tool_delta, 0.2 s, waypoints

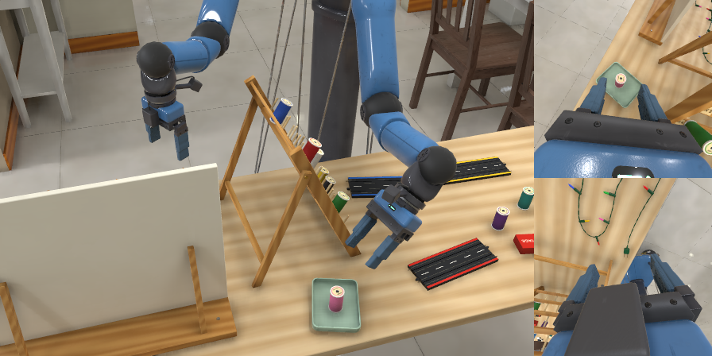R -237 789 1057, 0 100 0, -74 0 68, 94. L 189 837 760, -61 71 -35, -51 0 86, 56. Base. Camera 985, 0 65 76, 100 0 0

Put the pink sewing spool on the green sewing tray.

done
